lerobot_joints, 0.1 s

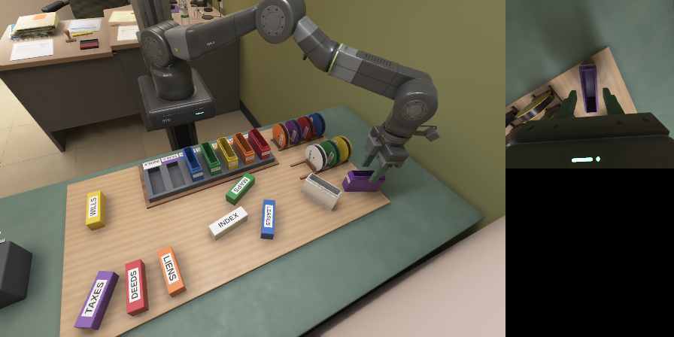R joints -38 77 19 0 84 -29, 702 417 94, 0 0 -100, 92 -39 0, 49. Torso joints 459. Base. Camera 942 -90 575, -59 31 -75, 42 91 4
{"j1.pos": -37.9, "j2.pos": 76.7, "j3.pos": 19.4, "j4.pos": 0.0, "j5.pos": 83.6, "j6.pos": -29.1, "grip.pos": 45, "t1.pos": 458.7, "forward.pos": 0.0, "left.pos": 0.0, "turn_left.pos": 0.0}

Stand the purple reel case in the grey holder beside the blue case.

{"j1.pos": -37.8, "j2.pos": 78.0, "j3.pos": 20.0, "j4.pos": 0.0, "j5.pos": 81.8, "j6.pos": -29.1, "grip.pos": 45, "t1.pos": 458.7, "forward.pos": 0.0, "left.pos": 0.1, "turn_left.pos": 0.0}
